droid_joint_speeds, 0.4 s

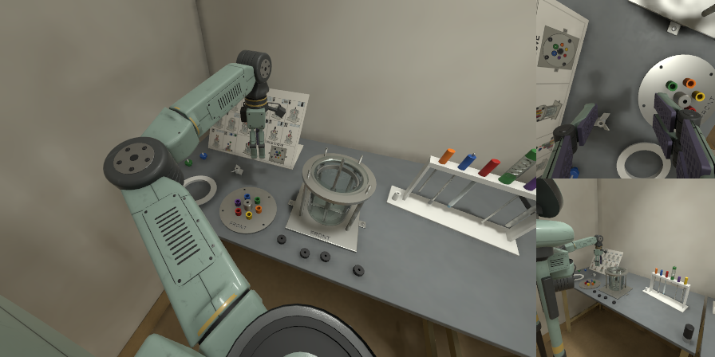R joints -68 102 80 79 79 102 57, 738 266 953, 0 -2 -100, -94 -35 1, 64. Torso joints 619. Base. Head 22 45. Camera 232 30 1351, 66 26 -70, 37 -93 0

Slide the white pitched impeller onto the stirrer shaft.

[0.08, -0.16, 0.18, -0.59, 0.20, -0.13, 0.57, 0.46, 0.000, 0.000, 0.000, 0.000, 0.00, 0.00]
